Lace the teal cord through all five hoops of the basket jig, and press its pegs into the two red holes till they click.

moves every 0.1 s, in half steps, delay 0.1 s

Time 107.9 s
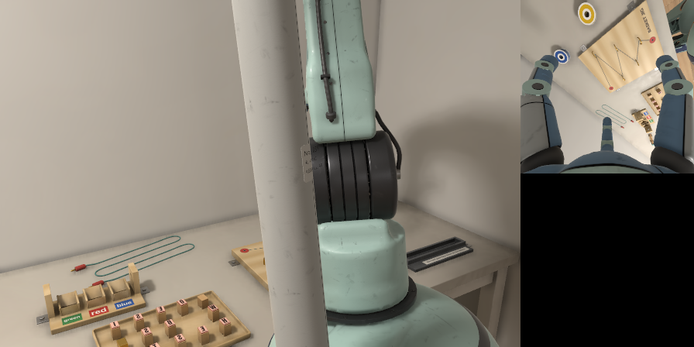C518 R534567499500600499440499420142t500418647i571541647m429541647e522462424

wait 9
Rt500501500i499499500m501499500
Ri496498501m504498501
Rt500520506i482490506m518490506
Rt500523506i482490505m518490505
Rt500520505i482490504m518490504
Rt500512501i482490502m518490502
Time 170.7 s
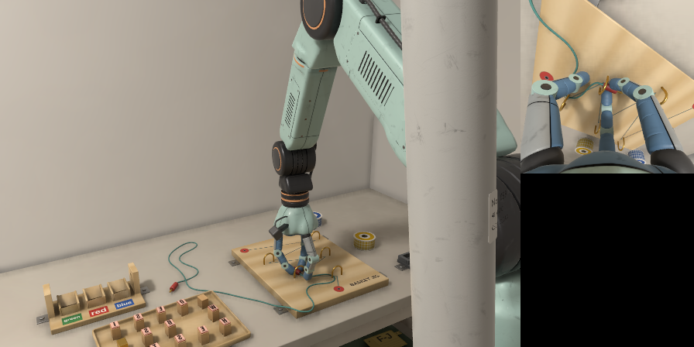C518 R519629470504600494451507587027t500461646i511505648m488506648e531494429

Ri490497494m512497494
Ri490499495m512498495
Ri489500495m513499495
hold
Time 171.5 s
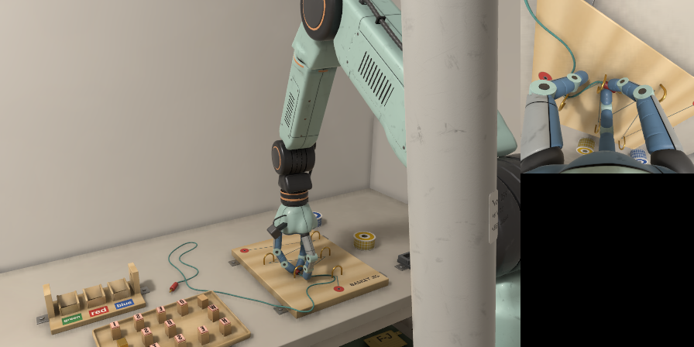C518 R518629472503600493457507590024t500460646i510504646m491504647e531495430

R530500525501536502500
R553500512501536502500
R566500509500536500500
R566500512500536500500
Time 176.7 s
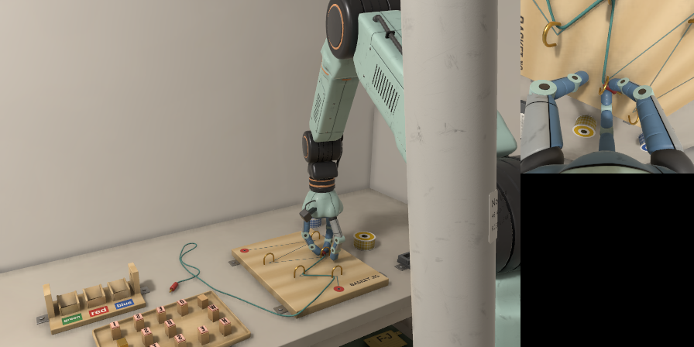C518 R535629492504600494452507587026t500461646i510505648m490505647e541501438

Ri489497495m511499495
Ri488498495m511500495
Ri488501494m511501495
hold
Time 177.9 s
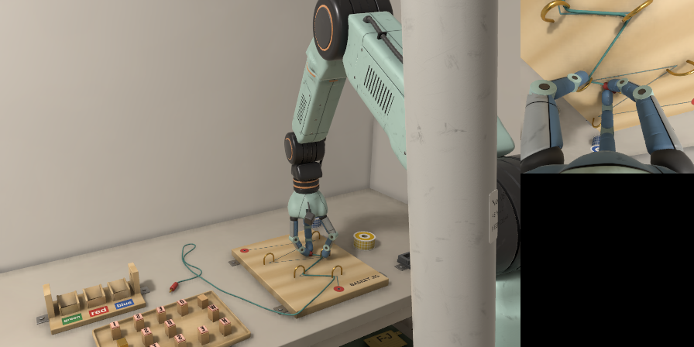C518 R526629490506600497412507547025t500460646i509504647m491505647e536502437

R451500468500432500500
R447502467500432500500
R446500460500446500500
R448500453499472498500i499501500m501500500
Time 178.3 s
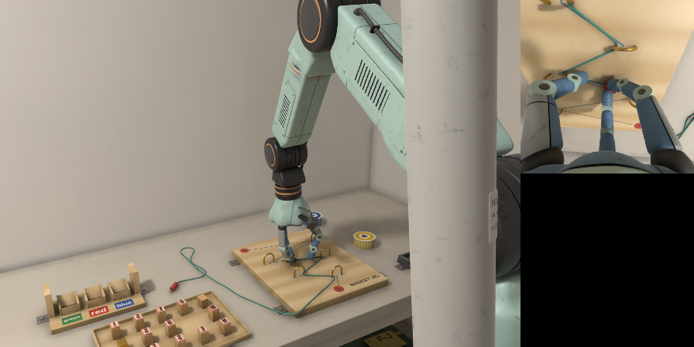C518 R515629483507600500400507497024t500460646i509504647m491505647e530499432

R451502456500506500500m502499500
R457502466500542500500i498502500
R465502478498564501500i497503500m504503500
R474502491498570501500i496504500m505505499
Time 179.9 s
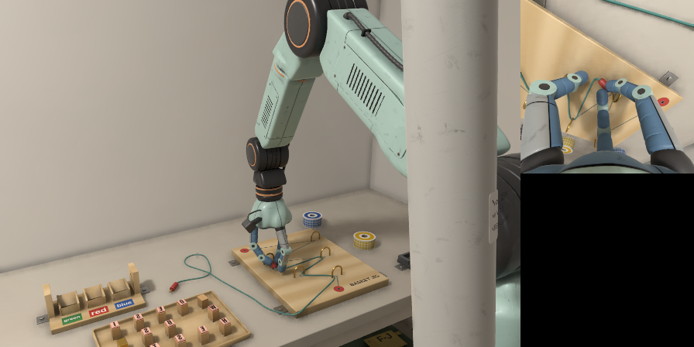C518 R505629479503600494452507587023t500460646i508503645m489498645e525500431

Ri502503502m505512502
Ri502503503m506513502
Rm507512501
Ri498501500m507507499
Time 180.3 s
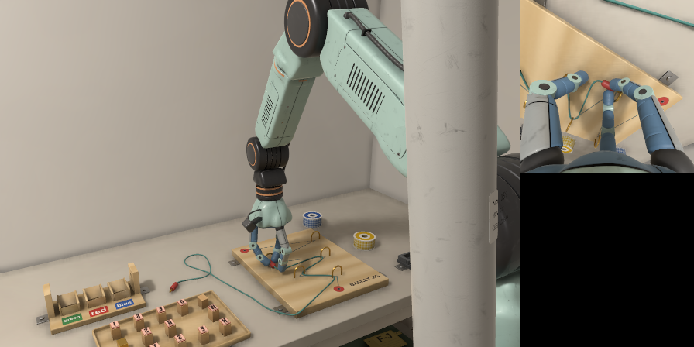C518 R505629479503600494452507587028t500460646i512507649m491508648e525500431

Ri494499498m507503498
R497504503500490500500i491497495m507499497
R497504503500476500500
R500502503500466500500
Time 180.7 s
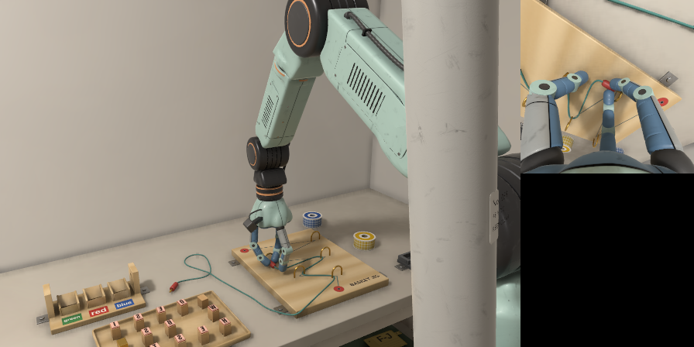C518 R505629479504600494448507585026t500460646i511506648m491507648e525500431

R500502503500462500500
R498502501500470500500
hold
hold
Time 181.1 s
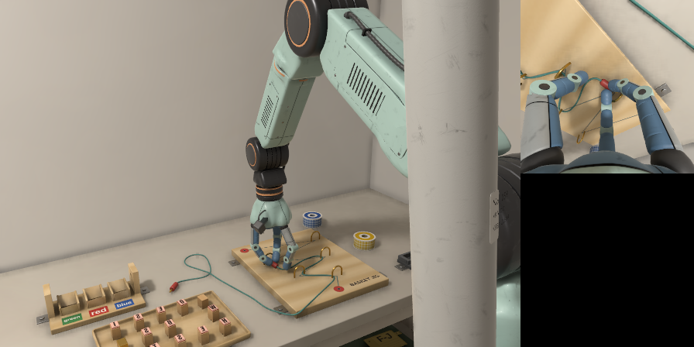C518 R506629480505600495430507571024t500460646i509505647m490504648e525500431

Ri499500500m502501499
Rm503502498
Rt500515500i507504499m493505499
hold
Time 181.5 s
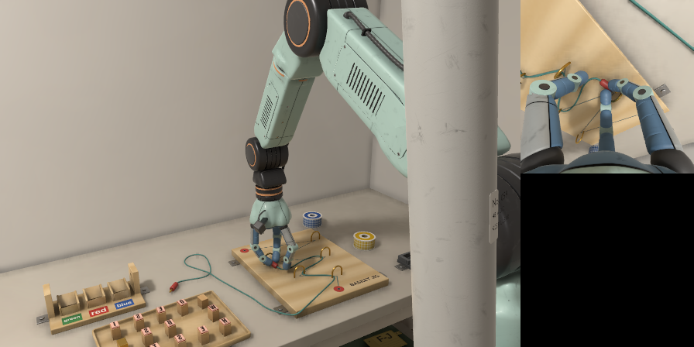C518 R505629480505600495430507571025t500460646i509505647m490503647e525500431

Ri507505499m494507499
Ri507505499m495508499
Ri510506501m495510500
Ri511506501m493513501
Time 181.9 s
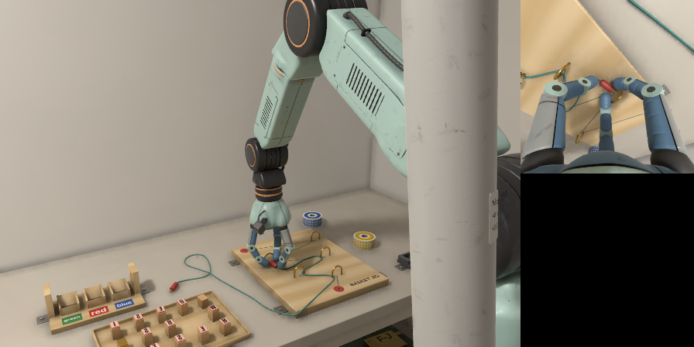C518 R505629479505600495430507571025t500475646i517510645m485506644e525500431

Ri510505501m489516504
Ri506503501m488517504
Rm488517504
Rm488509502
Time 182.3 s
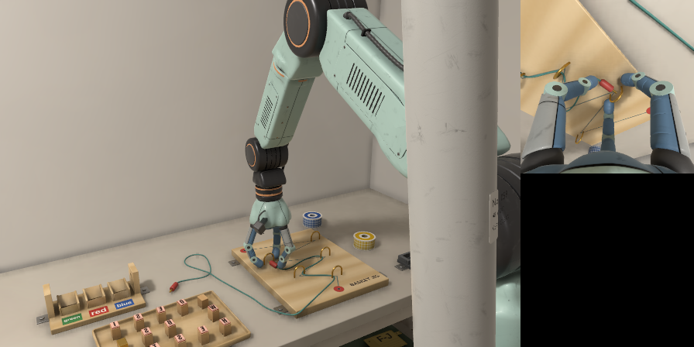C518 R505629480505600495430507571045t500475646i528516647m473521647e525500431

Ri501501500m496497500
Rm502492499
Rm505492498
R501500502500508500500m504495498
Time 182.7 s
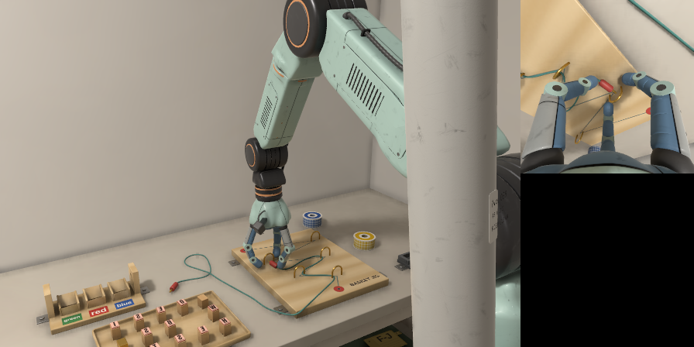C518 R505629480505600495430507571048t500475646i529516647m467521648e525500431

R503500503500522500500
R501500504500534500500
R500502506500536500500
R497502508500528500500
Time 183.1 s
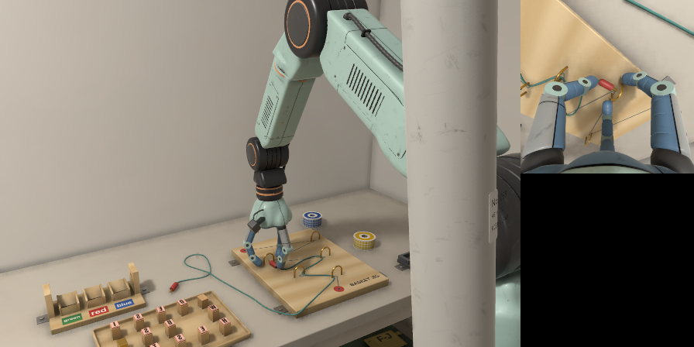C518 R505629480504600494444507583046t500475646i529517647m470517646e525501431

R492500512500514500500
R489500518
R487500519
R486500520
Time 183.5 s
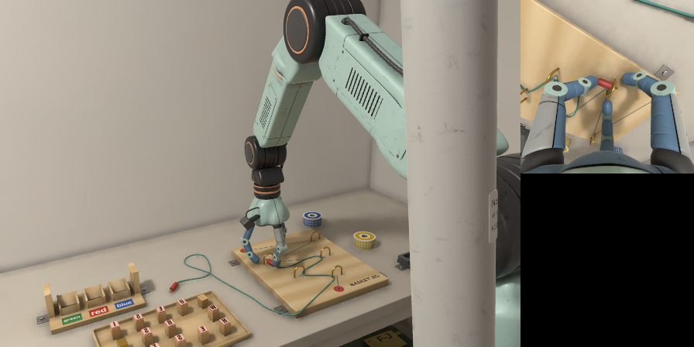C518 R503630483503600494452507588046t500475646i529517647m470517646e525503432

R486500520
R489500518
R494500511
R500500497
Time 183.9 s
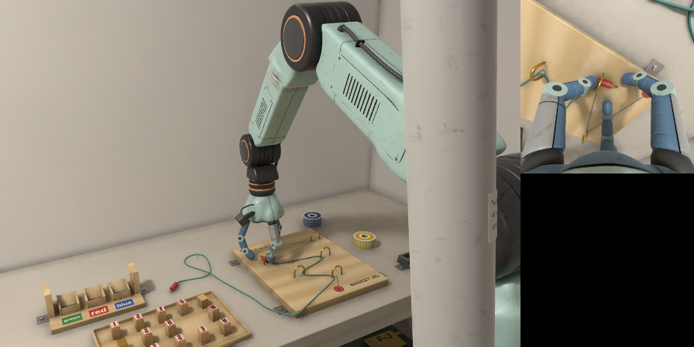C518 R501630487503600494452507587046t500475646i529517647m470517646e524506434

R508500485
R510500484
R505500490
hold
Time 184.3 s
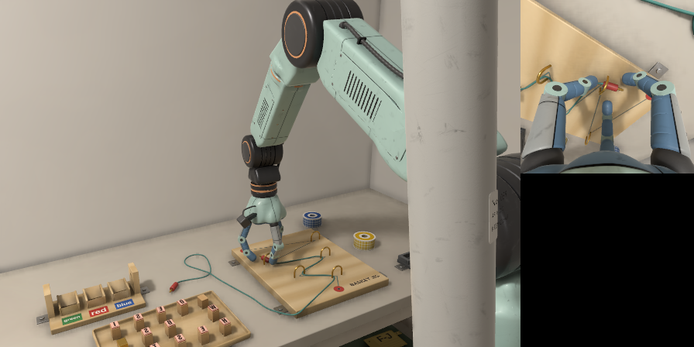C518 R502629485503600494452507587046t500475646i529517647m470517646e524504433

R500500500
hold
Rt500485500i493496502m507496502
hold
Ri493496502m507496502
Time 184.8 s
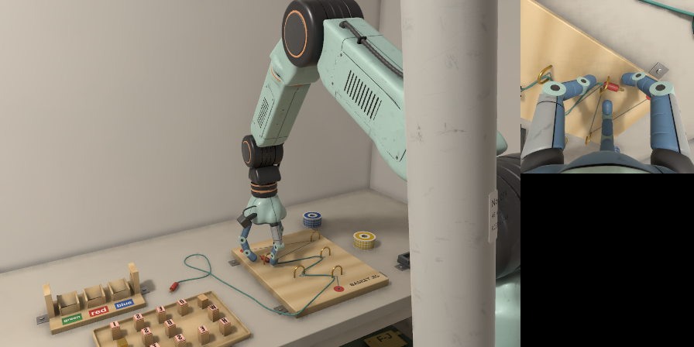C518 R502629485503600494452507587047t500469647i527515648m473516647e524504433

Ri492495500m507496501
Rt500499500i490494499m509495500
Ri490494498m510494499
Ri490494498m511494498
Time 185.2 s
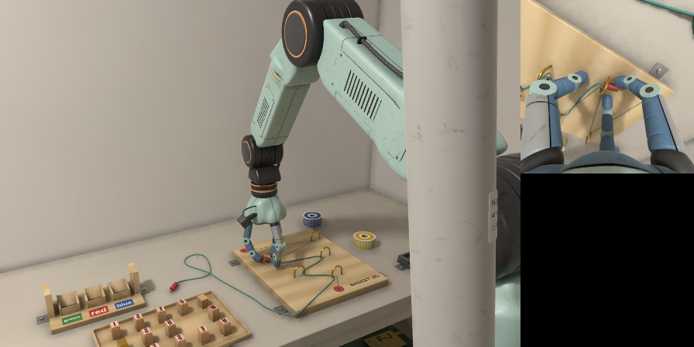C518 R502629485503600494452507587038t500460646i517510648m482511649e524504433

Rm508495498
hold
Ri496498499m506497498
Ri494498498m508497497
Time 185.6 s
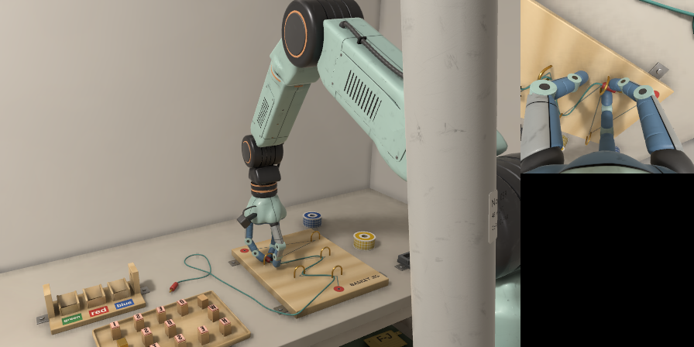C518 R502629485503600494452507587027t500460646i511505647m489506648e524504433

Ri492498497m510497496
Ri490499496m510497496
Ri489500496m510498496
Ri488501495m510500496
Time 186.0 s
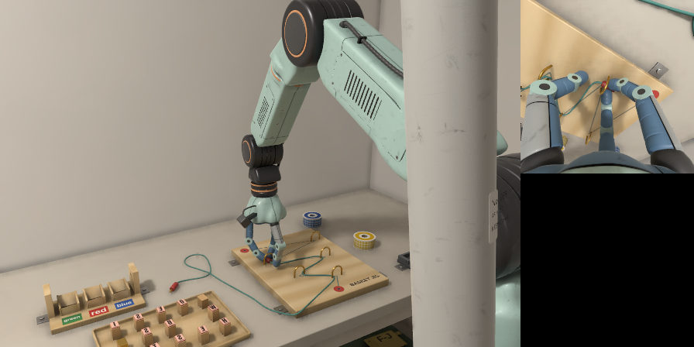C518 R502629485503600494452507587024t500460646i510504647m491504647e524504433

hold
hold
R496502511500510500500
R491502532500528500500
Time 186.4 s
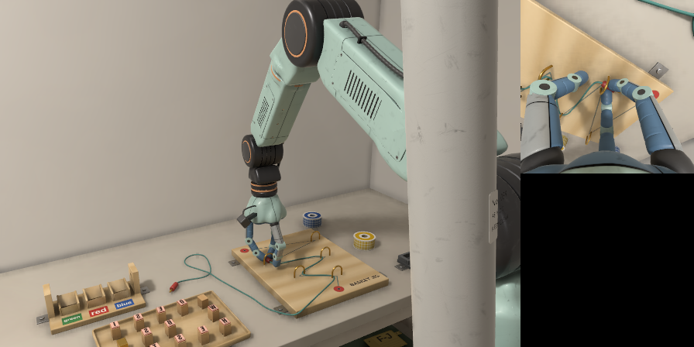C518 R502629485503600494452507587024t500460646i509505647m491504647e524504433

R498500537500542500500
R514500528500550500500
R532500515500558500500
R546502507501564502500
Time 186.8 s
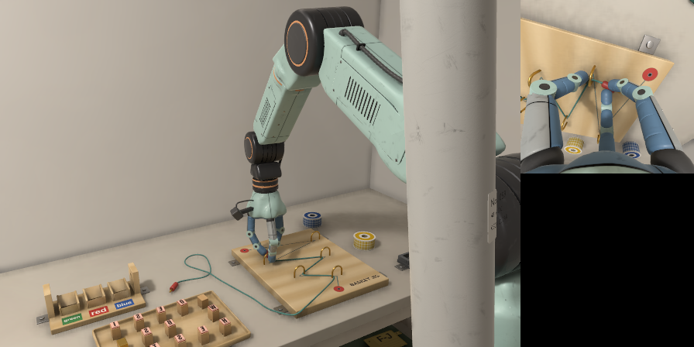C518 R503629491502600493483507598024t500460646i509505647m491504647e525508436

R550502512501568502500
R547500520500570500500
R548502527500570500500
R553502533500568500500
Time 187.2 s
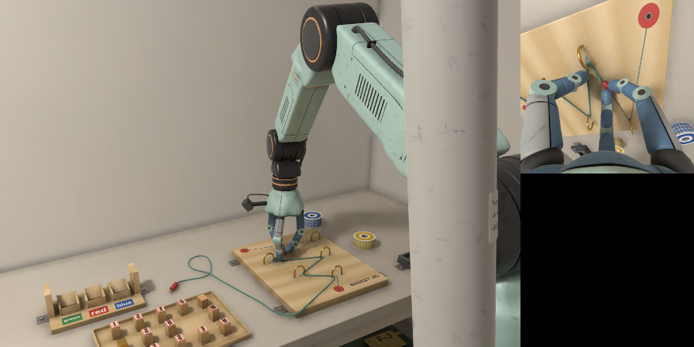C518 R513629495498600493535507594024t500460646i509505647m491504647e531506438

R563500533500560500500
R574500531500550500500
R578502525500522500500
R577502521500490500500
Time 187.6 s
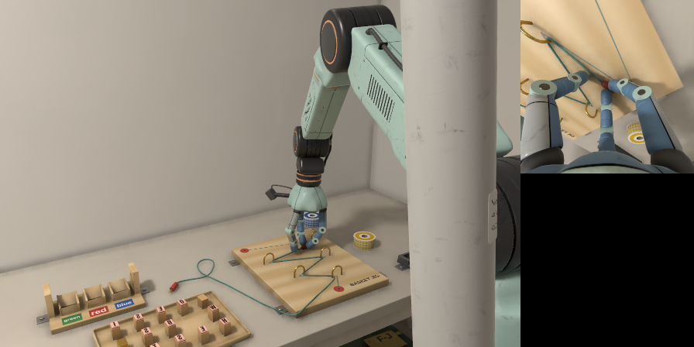C518 R527629501495600495569507572024t500460646i509505647m491504647e539507441

R563500517502462499500
R548500519502442499500
R531502518499432498500i500500499m502503499
R517502514499430498500i500499499m503504498
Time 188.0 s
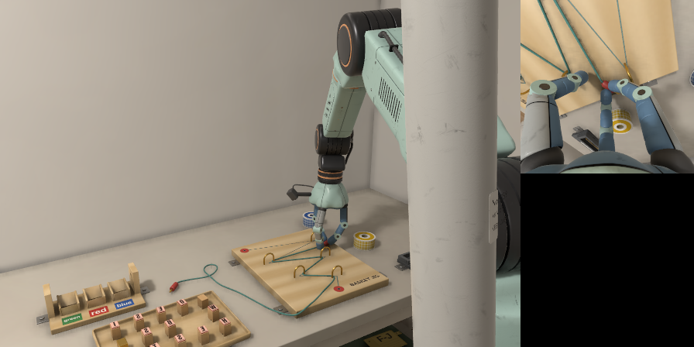C518 R540629505497600494543507590024t500460646i509505647m490503647e546509443

R502500506502430499500m504505497
R495500497502430499500i497499498m504505497
R486502491500432500500i495500498m505503498
R478502490499432498500i492500498m505500499
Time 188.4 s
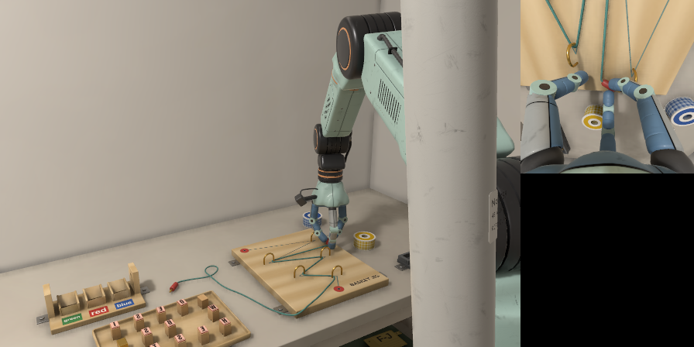C518 R540629506501600493491507599027t500460646i511505647m491508646e546510444

R476500503499442498500
R476500518500454500500
R483502520500472500500
hold
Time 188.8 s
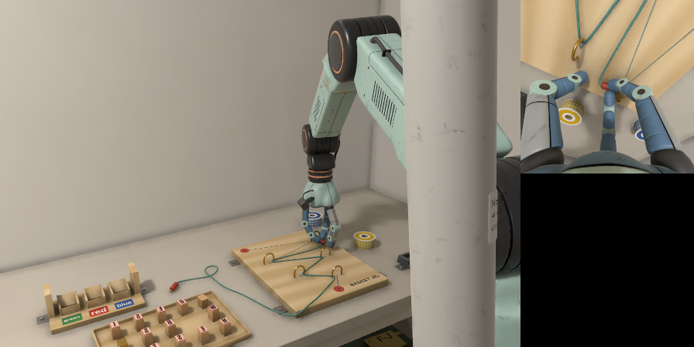C518 R536629507503600494453507588026t500460646i509504647m491509647e543511444

Ri498502499m501493500
Ri498503499m501491500
Ri497503498m502488499
Ri496503498m504491498
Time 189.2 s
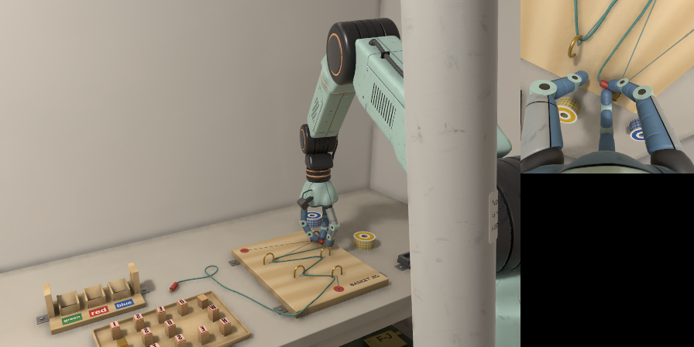C518 R535629508504600494452507587024t500460646i509505647m490502647e542512444

Rm505498497
R501500502i499499500m505507498
R501500502500496500500
R498500501500486500500i502496501m499511501
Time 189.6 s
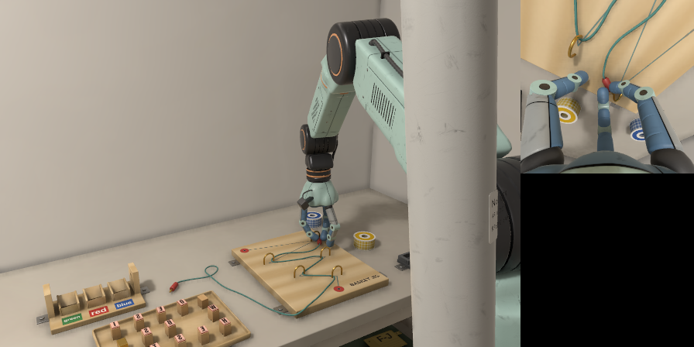C518 R535629508504600494451507587023t500460646i508508646m492498645e543512444

R498502501500478500500i502494501m499515502
R500504500500472500500i501491500m498517502
R502504499500476500500i499493500m500515501
R498502501500486500500i496497499m501512502
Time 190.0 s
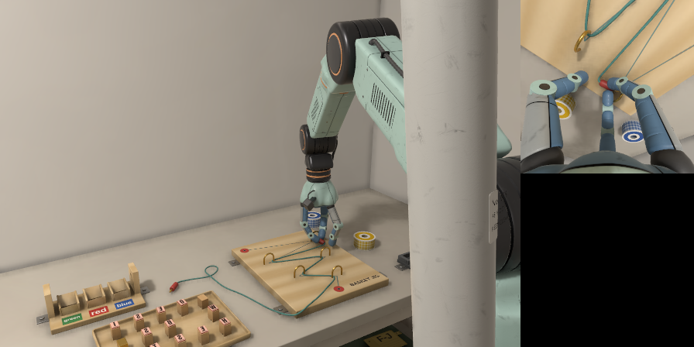C518 R536629508504600494438507578026t500460646i511501647m490507646e542512444

R497502503i494503498m503509502
Ri493509498m505504501
Ri494512497m506502501
R498502501i495512497m507499499
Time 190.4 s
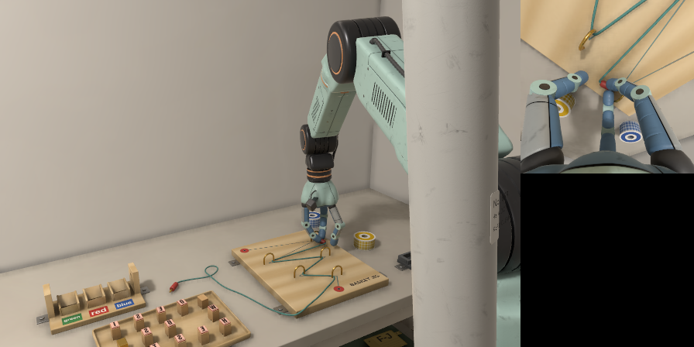C518 R536629508505600495435507576025t500460647i509503647m490508648e542512444

R500502500i494510497m509497498
Ri495503497m509496495
Ri496495499m508496494
Ri497487500m503498496
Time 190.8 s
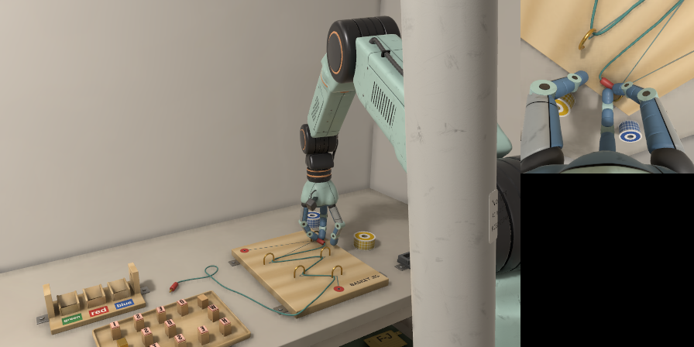C518 R536629508505600495435507576025t500460647i507513645m494504647e542512444

Ri499484500m499500498
Ri502492500m496503501
Ri501499499m497503502
Ri500504500
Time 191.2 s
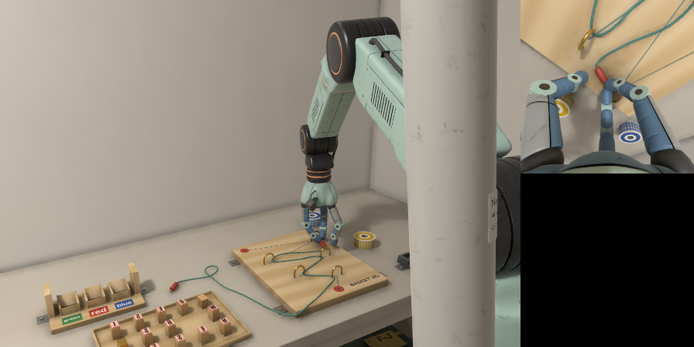C518 R536629508505600495435507576021t500460646i508501646m494503644e542512444

Rm498501502
Rt500502500i502503500m498502501
Rt500513502i507505500m493504500
Rm493504500
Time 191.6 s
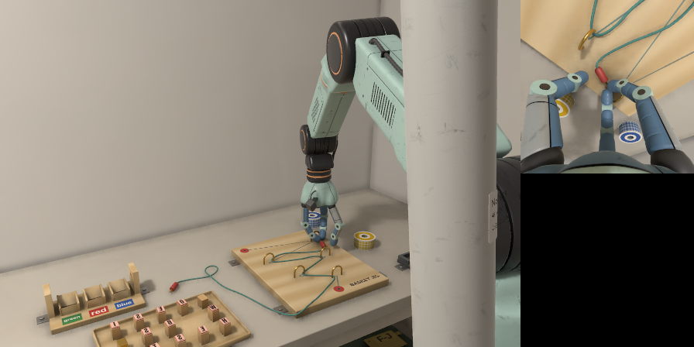C518 R536629508505600495435507576023t500461647i509505646m491505647e542512444

Rt500514500i507504499m493504499
Rt500513499i508505500m492505500
Ri509505500m491505500
Rt500506499i511506501m490506501
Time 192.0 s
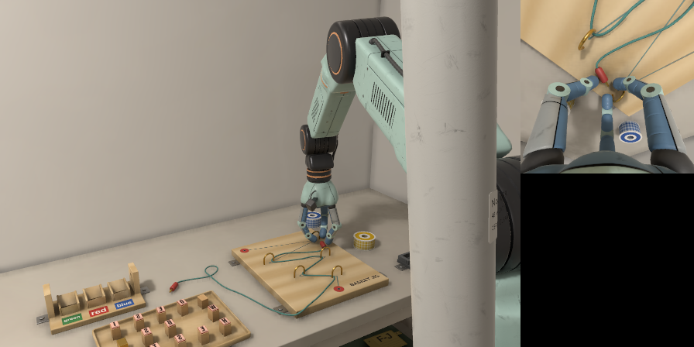C518 R536629508505600495435507576025t500479647i517510646m483510646e542512444

Ri509505501m491505501
hold
hold
hold
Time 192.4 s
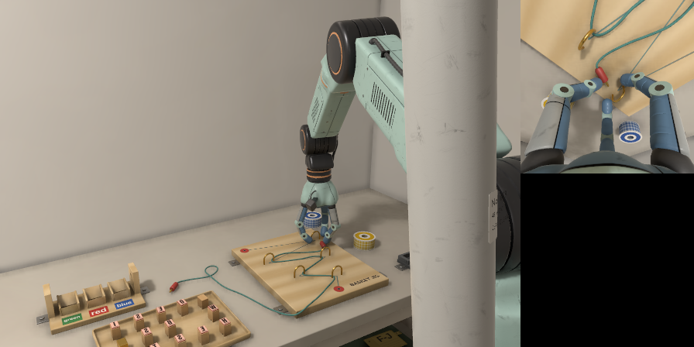C518 R536629508505600495435507576037t500483647i527516647m473515647e542512444

hold
hold
R502500499
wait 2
R500500500500502500500
R502500493500514500500
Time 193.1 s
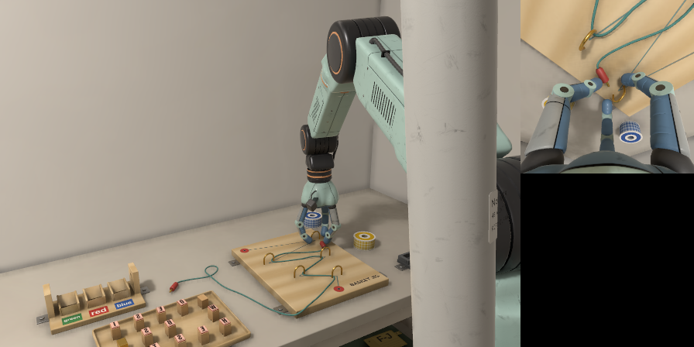C518 R536629508505600495435507576038t500483647i527516647m473516647e543512444

R501500486500526500500
R501502483500530500500
R502502485500530500500
R502502485500532500500
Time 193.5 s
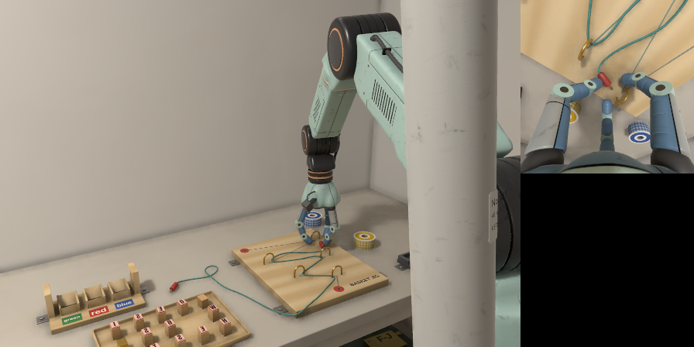C518 R536629505504600494448507585038t500483647i527516647m473516647e543510443

R504502483500532500500
R502500485500530500500
R502500485500528500500
R502502490500516500500
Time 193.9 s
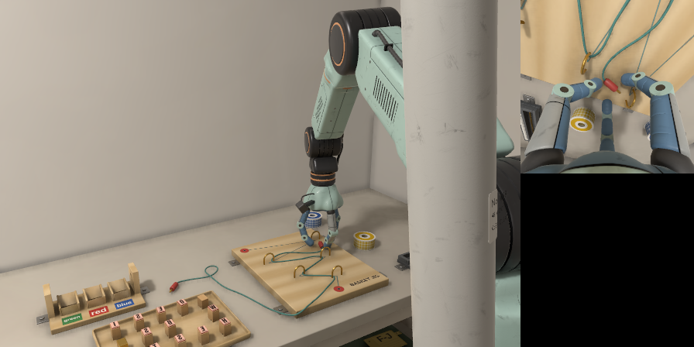C518 R537630502503600493469507595038t500483647i527516647m473516647e543508442

hold
hold
hold
hold
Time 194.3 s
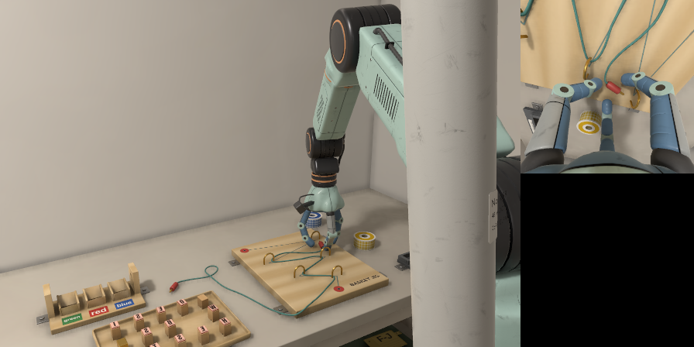C518 R537630500502600493476507597038t500483647i527516647m473516647e543507442

hold
hold
hold
hold
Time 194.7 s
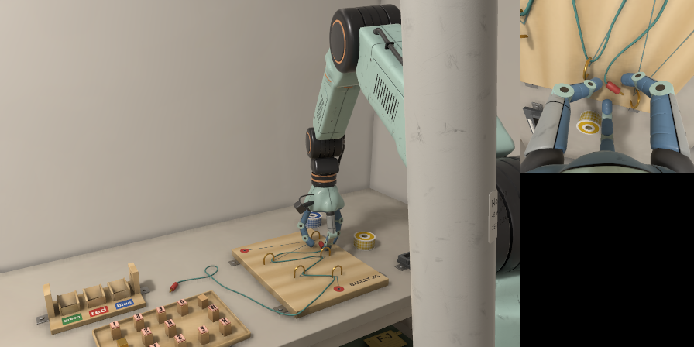C518 R537630500502600493476507597038t500483647i527516647m473516647e543507442

hold
hold
Ri499499500m501500500
Ri493496502m507496502
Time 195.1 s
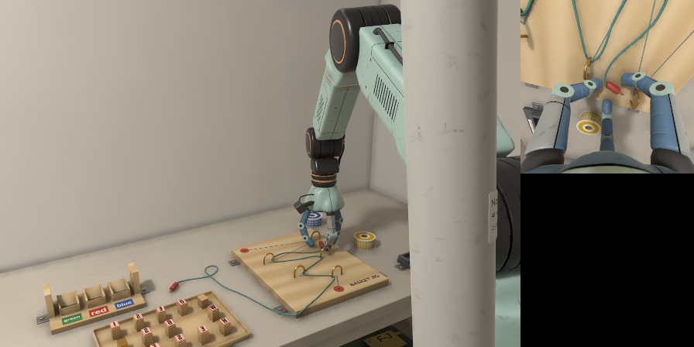C518 R537630501502600493476507597038t500483647i527516647m473516647e543507442

hold
Ri493496502m507496502
Ri493496501m509495500
Ri493496501m510494499
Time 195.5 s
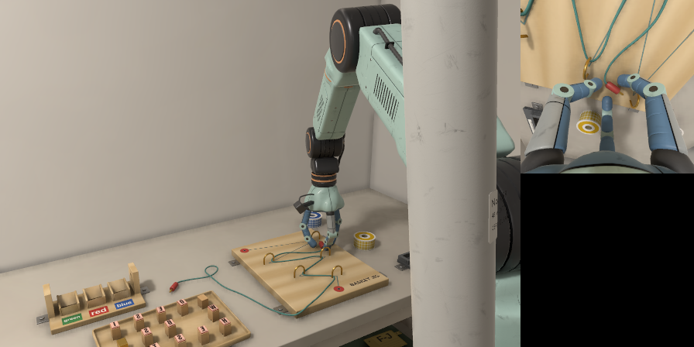C518 R537630501502600493476507597029t500483647i522513649m478512649e543507442

Ri493496501m511494498
Ri492496500
Ri491495498
Ri493496498
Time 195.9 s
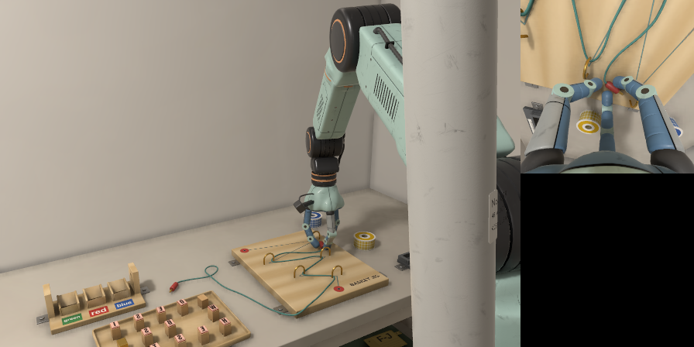C518 R537629501502600493476507597015t500483646i515509650m489506648e543507442

Rm503499499
Rm505498498
Rm507498496
R500502500500498500500i496499499m509498495
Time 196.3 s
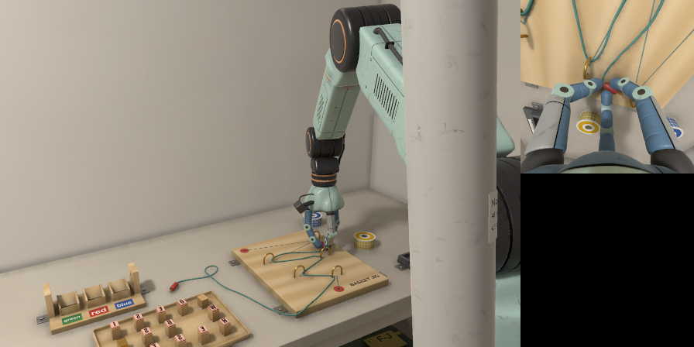C518 R537630501502600493476507597012t500483646i512506649m489505648e543507442

R499502508500484500500m510499495
R499500520500470500500m510500496
R497500524500466500500m510501497
R496500522500470500500
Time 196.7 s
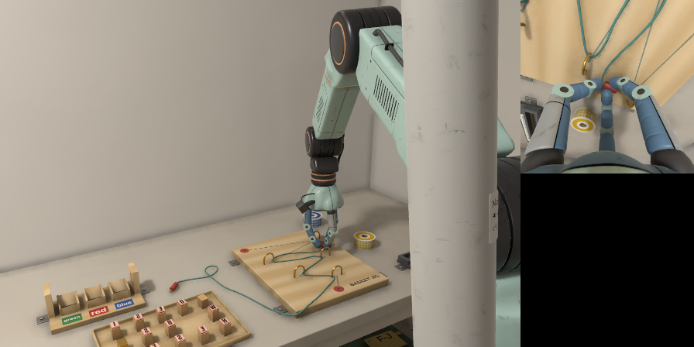C518 R537630502503600494465507593011t500483646i513505650m492504646e543508442

R494500521500482500500
R493502519
R494502511
hold
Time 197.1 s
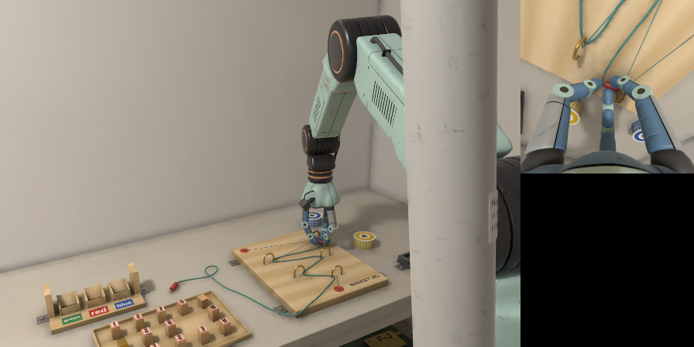C518 R536630507503600494452507587011t500483646i515504650m494505646e543512444

R498500501
hold
hold
R503500503500506500500
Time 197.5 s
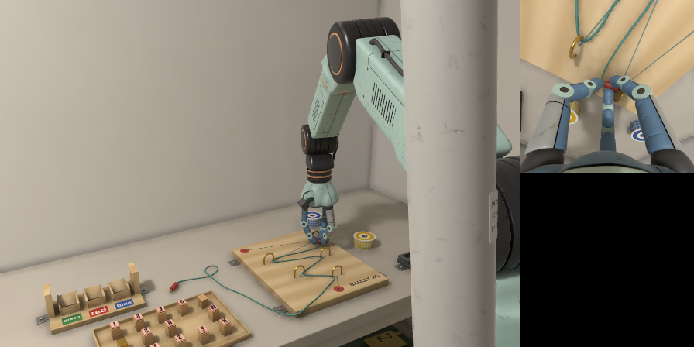C518 R536629508503600494452507587011t500483646i515505650m494506646e543512444

R502500506500512500500
hold
R501500502
hold
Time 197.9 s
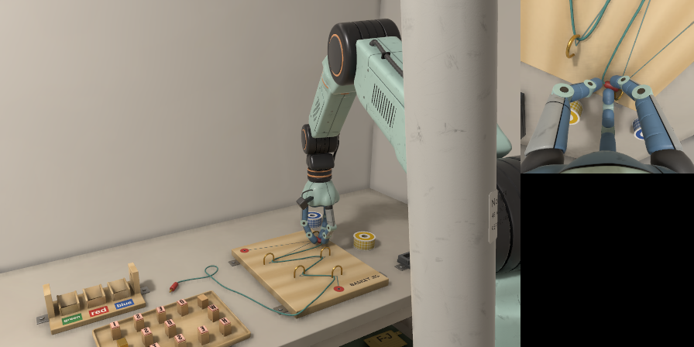C518 R536629508503600494457507590011t500483646i515505650m494506646e543513444

hold
Ri510505501m493504500
Ri507504499
Ri507504499
